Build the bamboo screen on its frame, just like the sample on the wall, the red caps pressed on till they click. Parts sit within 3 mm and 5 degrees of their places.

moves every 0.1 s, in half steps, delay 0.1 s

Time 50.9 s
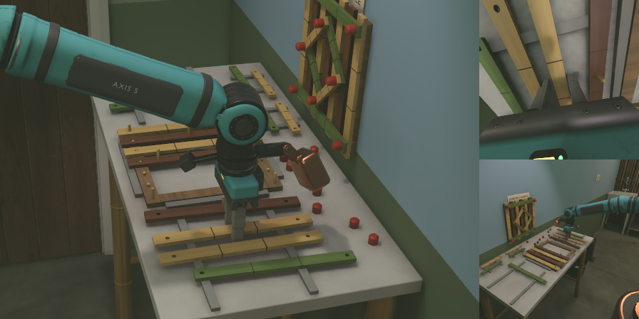C531 R505713534500600500471500596033

R497498501
hold
R497498501500500500467
hold
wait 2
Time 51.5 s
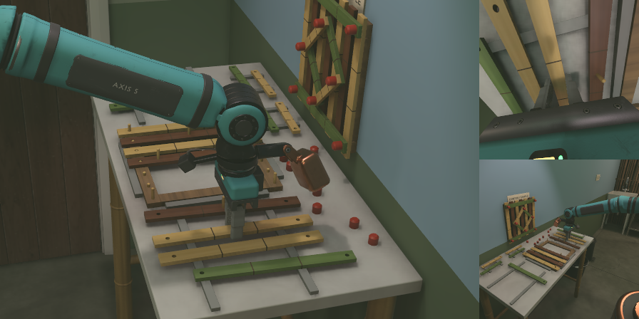C531 R505713534500600500471500596025

R498494499
R498478499
R497460501
R496434507
R493418521
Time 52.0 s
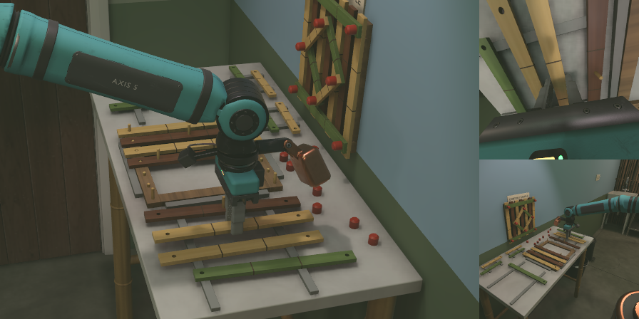C531 R505709534500600500471500596025

R482424552
R471444587
R464472613
R460486622
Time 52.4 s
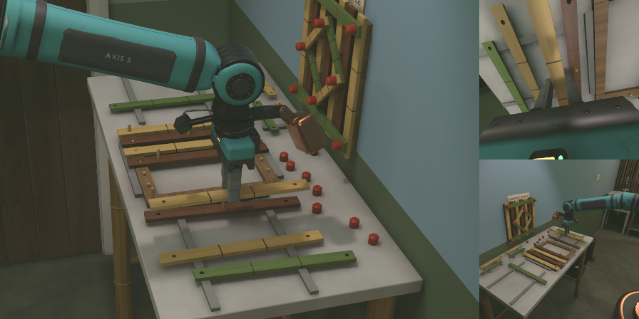C531 R502698544500600500471500596025

R459494624
R458496626
R458500626
R459504621
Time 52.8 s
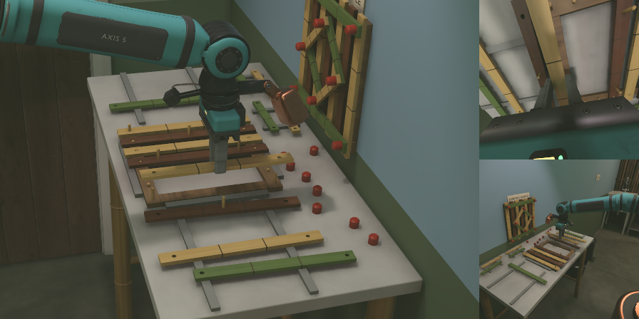C531 R496697565500600499471501596025

R465512607
R470518584
R480522555
R488520530
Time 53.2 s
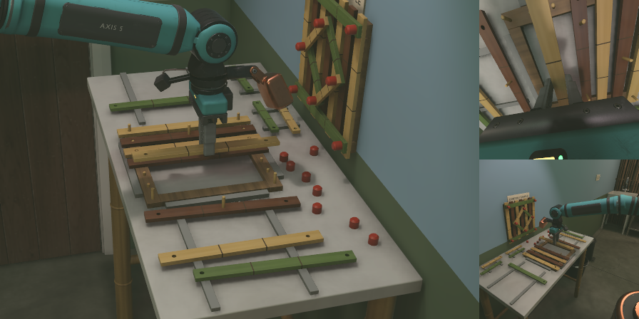C531 R490700583500600499471501596025

R495512513
hold
hold
hold
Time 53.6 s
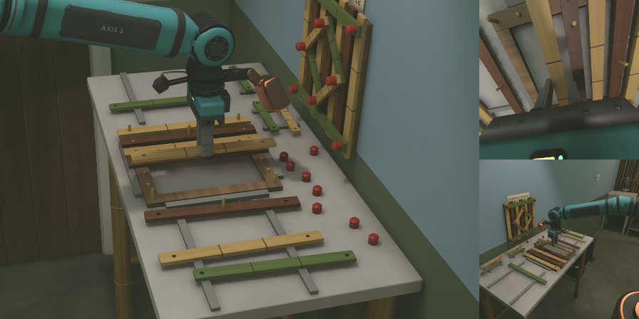C531 R490702585500600500471500596025

R496510500
R496526500
R496536500
R498534499
R498526499
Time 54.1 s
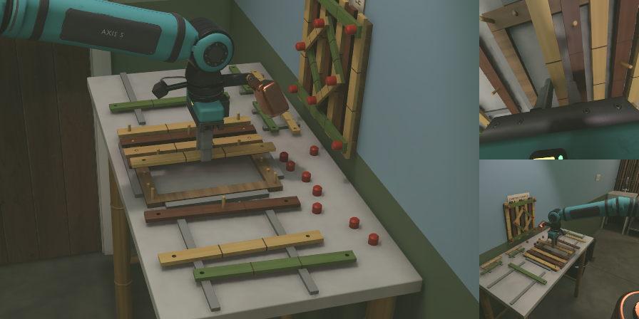C531 R489706585500600500471500596025

R498520499
R497516501
R497512501
R497508501
